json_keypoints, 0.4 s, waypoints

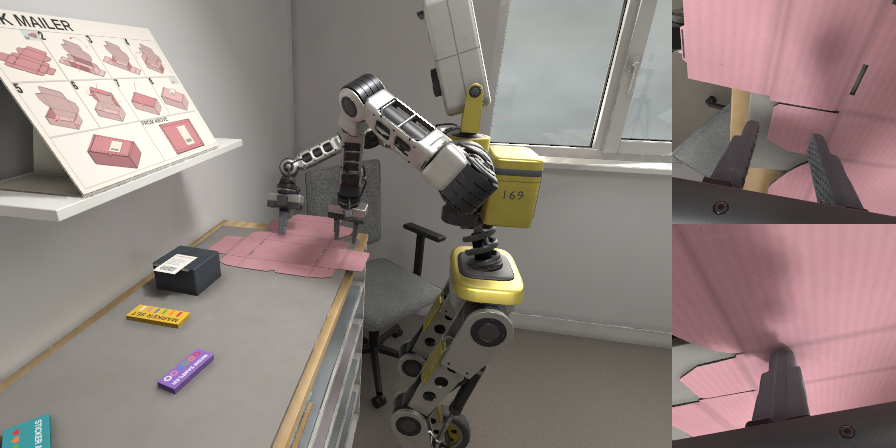R 574 -137 30, 0 41 -91, -100 0 0, 0. L 353 -98 45, 9 -18 -98, 99 -4 10, 45. Base. Camera 136 1031 543, 20 -91 -37, -98 -22 1
{"right": {"points": [574.0, -186.1, 139.1, 584.4, -137.0, 29.7, 564.4, -137.0, 29.6]}, "left": {"points": [342.2, -75.9, 162.5, 385.4, -98.9, 48.2, 320.9, -96.5, 41.8]}, "base": [0.0, 0.0, 0.000]}

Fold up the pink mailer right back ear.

{"right": {"points": [574.3, -186.5, 130.4, 584.6, -137.9, 20.7, 564.5, -137.9, 20.7]}, "left": {"points": [346.4, -76.4, 152.9, 389.4, -99.3, 38.5, 324.9, -96.8, 32.2]}}
